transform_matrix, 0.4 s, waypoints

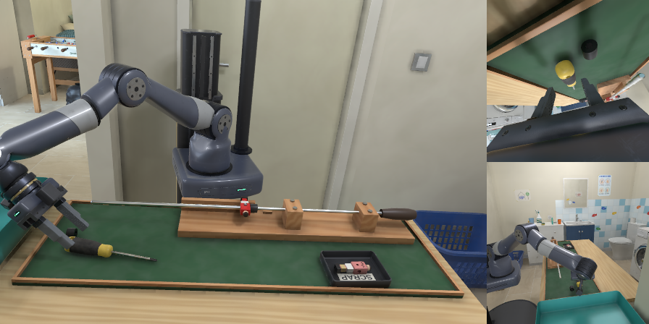R 488 -390 839, 27 66 -71, -92 38 0, 54. Base. Camera 1200 -274 1332, -86 30 -42, 29 95 8
matrix: -0.272 -0.925 0.267 0.488 -0.651 0.381 0.657 -0.390 -0.709 0.005 -0.705 0.839; gripper: 0.054
base: 0.000 0.000 0.000

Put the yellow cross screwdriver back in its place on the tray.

matrix: -0.278 -0.921 0.272 0.487 -0.648 0.389 0.655 -0.387 -0.709 0.006 -0.705 0.828
